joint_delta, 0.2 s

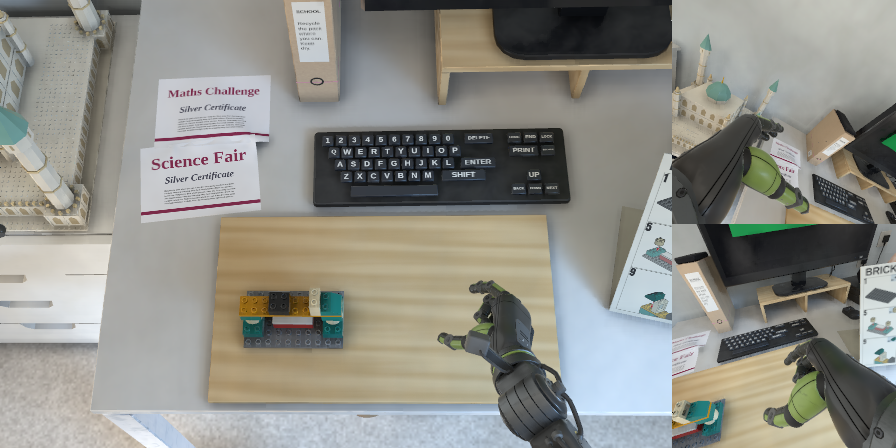R joints -30 65 11 132 32 -42 92, 408 -295 185, 35 58 -74, 85 -53 -1, 48, tips 15 3 124, 14 90 125, 6 43 74, -10 40 66, -21 40 59. L joints 11 53 19 115 76 -61 67, 497 327 391, 40 -83 -38, -89 -45 6, 96, tips 15 12 123, 21 -106 124, 4 -106 125, -13 -107 122, -28 -104 102. Torso joints 429. Base. Camera 5 -183 1395, 41 5 -91, 2 -100 -5

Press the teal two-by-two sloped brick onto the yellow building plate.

R383455651506519485493499t500500500m500500500r500500499l499500499 L499500500500499500500500 B500500500
